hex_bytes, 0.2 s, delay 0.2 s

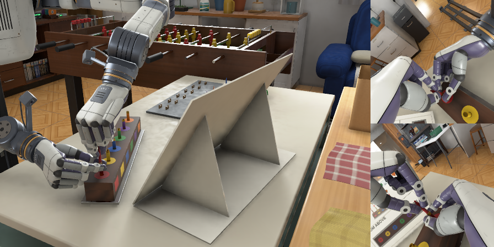R -182 375 646, 94 28 18, 18 0 -98, 0, tips 16 38 124, 17 55 126, 6 44 67, -10 42 59, -22 41 54. L -180 338 646, 1 100 0, 51 -1 86, 0, tips 15 -38 124, 17 -54 125, 6 -45 63, -10 -42 56, -22 -42 51. Base. Camera 448, 0 40 92, 100 0 0

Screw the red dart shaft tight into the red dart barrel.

800800800800800800FFF8008008007FC7F27FD8008008008008008007FC8007F17FE8008057FF7F3D34FFF800800800800800800800800800800800800800800800800800800
